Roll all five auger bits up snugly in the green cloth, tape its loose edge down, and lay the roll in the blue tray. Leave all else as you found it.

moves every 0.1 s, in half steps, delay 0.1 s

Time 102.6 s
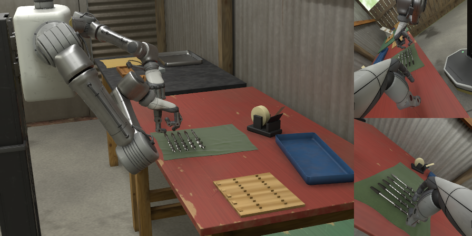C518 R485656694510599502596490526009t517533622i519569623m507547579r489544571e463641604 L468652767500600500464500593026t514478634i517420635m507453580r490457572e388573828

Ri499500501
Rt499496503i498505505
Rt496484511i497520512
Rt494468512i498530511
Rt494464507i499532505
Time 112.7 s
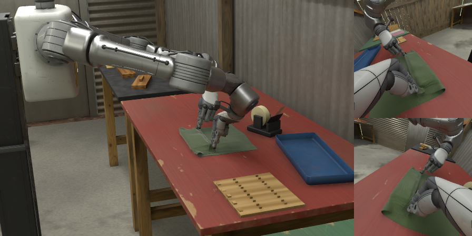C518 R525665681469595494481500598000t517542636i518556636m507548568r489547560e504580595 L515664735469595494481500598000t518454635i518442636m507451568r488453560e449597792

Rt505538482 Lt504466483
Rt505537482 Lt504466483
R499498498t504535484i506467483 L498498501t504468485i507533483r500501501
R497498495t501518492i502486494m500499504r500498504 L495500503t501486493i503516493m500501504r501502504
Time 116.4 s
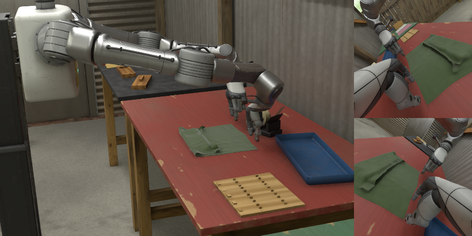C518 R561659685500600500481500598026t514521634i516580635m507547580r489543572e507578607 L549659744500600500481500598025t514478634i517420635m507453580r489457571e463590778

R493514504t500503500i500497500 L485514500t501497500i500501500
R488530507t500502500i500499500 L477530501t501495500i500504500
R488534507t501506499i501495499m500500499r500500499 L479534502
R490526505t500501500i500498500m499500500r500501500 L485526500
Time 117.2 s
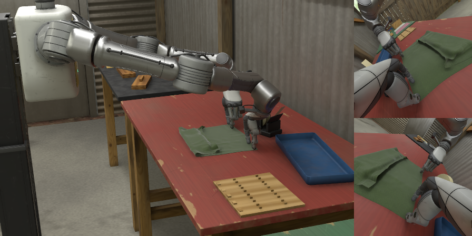C518 R559667686500600500481500598021t514525634i517576635m506547580r489544571e506584609 L546668744500600500481500598018t515473634i517424635m507453580r489457571e460595778

Rt500506499i500494499m500500499r500500499 Lt500495499i500505499m500500499r500500499
Rt501511498i501490498m500500496r500500497 Lt500491498i501510498m500500496r500500497
Rt501514497i501486497 Lt500490498i501511498
R496502501t502520494i503481494m500500497r500500497 Lt501484496i502516496m500500497r500500497
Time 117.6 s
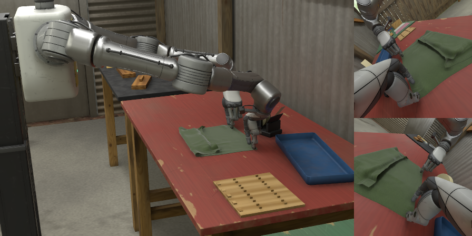C518 R559668686500600500481500598014t515529634i517572635m507547578r489543570e506584610 L546668744500600500481500598011t516468633i517429634m507453578r489457570e460595778

R496498501t501519494i502482494m500500497r500500497 L496500499t501481494i502517494m500500497r500500497
R497496503t501515495i502487495m500500497r500500497 L497498497t501484495i502515495m500500497r500500497
R497496503t500512496i501489497m500500497r500500497 L497496495t500489496i502510497m500500497r500500497
R494496505t500514495i502488496m500500497r500501497 L498496493t500489496i502511497m500500497r500499497
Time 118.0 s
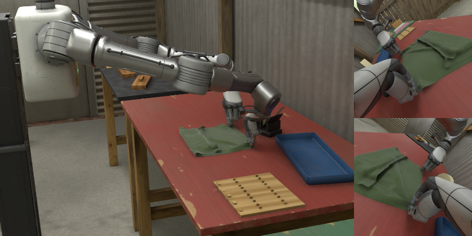C518 R559668687500600500481500598000t518543631i518559631m507547574r489543566e506584610 L546668744500600500481500598000t518454630i518443631m507453573r489457566e460595778

R494496505t500514495i502487495m500500497r500501497 L498496493t500488495i502512495m500500497r500499497
R496496505t501516494i503486494m500500497 L498498493t501487495m500500497r500499497
R496498505t501516494m500501498r500501498 L498498493t500486495i502512495m500499498
R496498507t501516494i502485494m500501498 L497498495t500486495m500499498r500499498
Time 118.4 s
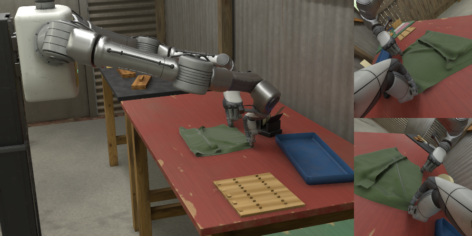C518 R559668688500600500481500598000t518543631i518559632m507547570r489544562e506584610 L546668742500600500481500598000t518454631i518444632m507453570r489455562e460595777

R494498507t501516494m500501499r500501499 L497498495t501485494i503513494
Rt501517493i502484493m500501499r500502499 L497498495t501485494i502515494m500499499r500498499
R498498501t501518493i503484493 L497498495t501485493
R498498501t501518493 Lt501485493
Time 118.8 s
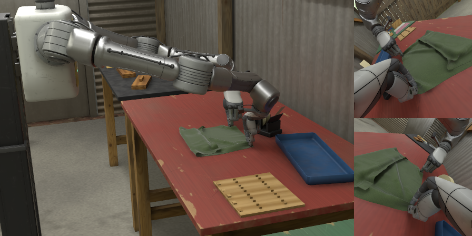C518 R558668689500600500481500598000t518543632i518558633m507548568r489546561e506584611 L546668742500600500481500598000t518453631i520443632m507452568r489454560e461595777

Rt501518493i503483493 Lt501484493i503516493
Rt501518493 Lt501483493
R496496499t501518493 L496496499t501483493
R494488498t501519492i503482492 L492488498t501483493
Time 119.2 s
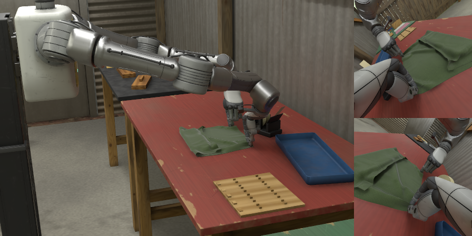C518 R558668689500600500481500598000t517543632i518558633m507549568r489547560e506585612 L546668741500600500481500598000t518454632i518443633m507451568r489453560e461595777

R491478495t502520492 L488478499t501483493
R489474495t502520492e503482490 L487474500t501483493i503517492e499484512
R487476496t502519492 L487476500t501483492e497484512
R490484497t501519492i500481491 L489484501t499505502i498496502m499502513r500503511e501494502
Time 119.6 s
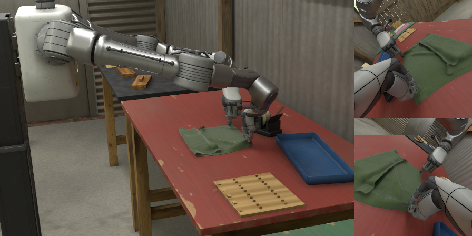C518 R557664688500600500481500598000t518544632i521558634m507549568r489547560e506582608 L545664741500600500481500598000t518453632i521443633m507451568r489453560e459594780

Rt501519492 Lt499503503i495497502
Rt502519492 Li495498502
R498498499t501519492 Lt500498501i499502501
Rt501519492 Li500505500
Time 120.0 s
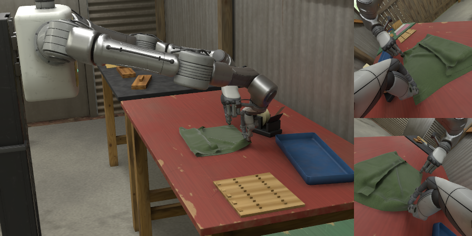C518 R557663688500600500481500598000t518544632i523558634m507549568r489547560e506580607 L544663741500600500481500598000t517456635i518440636m506453580r489456571e458593782

Rt502520492i498481491 Lt501496499i501505499
Rt502524489i499477488 L498496499t500500499i500501499
Rt503525488i500475487 L502494501t498510500i499489500
Rt503526488 Lt497517500i498480501
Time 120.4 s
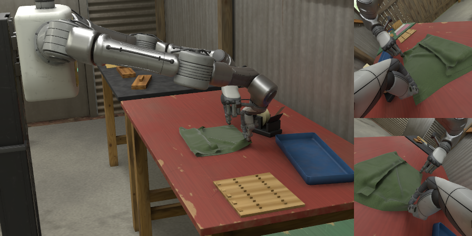C518 R557663688500600500481500598000t518544633i520558634m507549568r489547560e506580607 L544663741500600500481500598000t517456634i518442636m506453581r489456571e458593782

Rt503526488 L502494499t497520500i499481500
Rt503527487i504474486 L502494499
Rt503528487 L502492501
Rt503528487 L500494500
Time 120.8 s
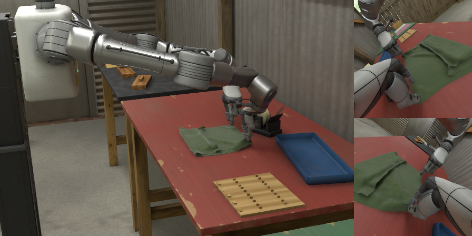C518 R557663688500600500481500598000t518544633i519558634m507549568r489547560e506580607 L545662741500600500481500598022t514476634i517422636m506453581r489456571e459593781

Rt503527487 L500494500
Rt503527487 L500494500
Rt503527487 L502492501
Rt503528487 L502494501
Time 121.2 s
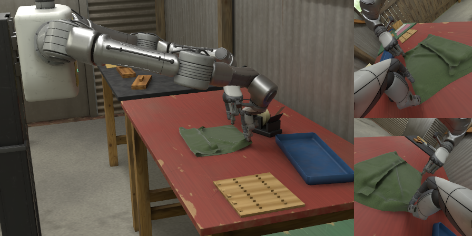C518 R557663688500600500481500598000t518544633i519558634m507549568r489547560e506580607 L546661741500600500481500598024t514477634i517421636m506453581r489456571e460592780

Rt503528487 L500494500
Rt503527487 L498496499
Rt503527487
Rt503528487
Rt503528487
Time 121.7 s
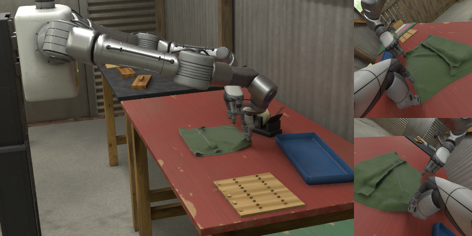C518 R557663688500600500481500598000t518544633i519558634m507549568r489547560e506580607 L547661742500600500481500598024t514477634i517421636m506453581r489456571e461591779

Rt503528487 Lt500499500i499502500
Rt503527487 L496506499t500498500
Rt503528487 L497520497t500494499i500506499m500500499r500500499
Rt503528487 L497526497t500498500i500503500r500501500
Rt503528487 L499522498t500498500i500504500
Rt503528486 L498516499t500502500i499500500m500500501r500500501
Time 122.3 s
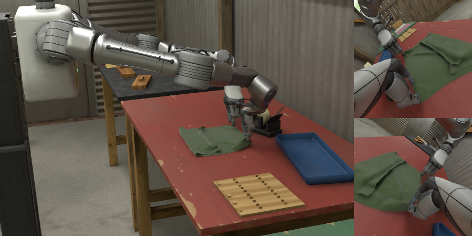C518 R557663688500600500481500598000t518544633i519558634m507549568r489547560e506580607 L547665741500600500481500598018t515473634i516425635m506453580r489456571e461593777

Rt503528486 L496514499t500499500
Rt503528486 L496508499
Rt503528486 Lt500499500i500499500
Rt503528487
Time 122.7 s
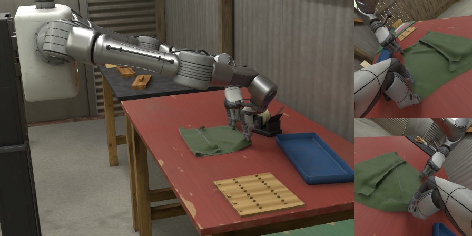C518 R556663688500600500481500598000t518544633i519558634m507549568r489547560e506580607 L547668741500600500481500598018t515474634i516426635m506453580r489456572e461595776

Rt503528487
Rt503528486
Rt503528486i504473486 Lt501497500i500503500
Rt503528486 L496502499t501496500
Rt503528487 L497502497i500504500
Rt503528487 L497502497t501496500i500504500
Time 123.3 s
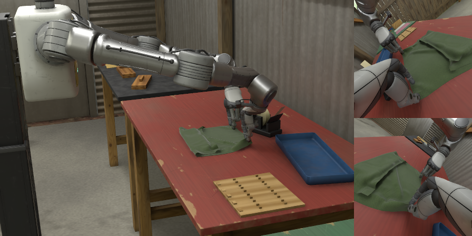C518 R557663688500600500481500598000t518544633i519558634m507549568r489547560e506580607 L547668741500600500481500598015t515471634i516427635m506453580r489456572e462595775

Rt503528487 L497502497i500504500
Rt503528487 L497502495t500497500i500504500
Rt503528486 L497502495t500497500i500504500
Rt503529486 L497502495t500497500i500504500
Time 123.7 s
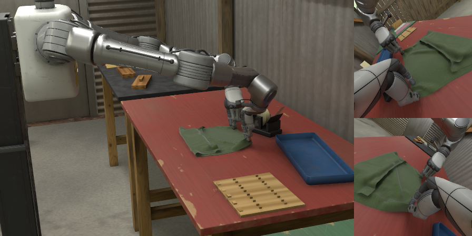C518 R557663688500600500481500598000t518544633i519558634m507549568r489547560e506580607 L547668740500600500481500598010t516468634i516431635m506453580r489456572e462595775

Rt503529486 L497502495t500497500i500504500
Rt503528486 L497502495t500497500i500504500
Rt503528486 Lt500496500i500504500
Rt503528486 L495502496i500504500
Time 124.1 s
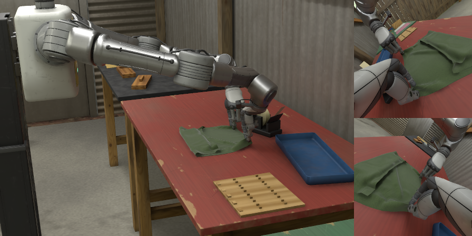C518 R557663688500600500481500598000t518544633i519558634m507549568r489547560e506580607 L548668739500600500481500598004t516465634i517436635m506453580r489456572e462595774

Rt503529486 Lt501496500i501504500
Rt503529486 Lt501496500i501504500
Rt503528486 Li501504500
Rt503528486 Lt500496500i500504500
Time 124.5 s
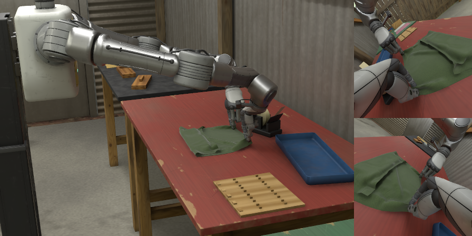C518 R557663688500600500481500598000t518544633i519558634m507549568r489547560e506580607 L548667738500600500481500598000t517461634i518441635m506453581r489456572e462595774

Rt503528486 L493494502t501496500i500504500
Rt503529486 L489484501t501495500i501505499
Rt503529486 L487476500t501494500i501506499
Rt503528486 L487474500t501493499i501506498
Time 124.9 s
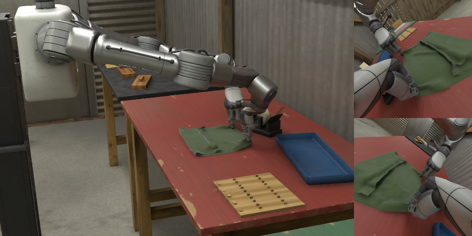C518 R557663688500600500481500598000t518544633i519558634m507549568r489547560e506580607 L547666738500600500481500598000t517459635i518442636m506453581r489456572e461595776

Rt503528486 L489482501t501490497i501510497m500500499r500500499
Rt503528486 L494490500t502480492i503520492m500500497r500500497
Rt503529486 Lt504470487i506528487m500500496
Rt503529486 Lt504470487i505529486r500500497
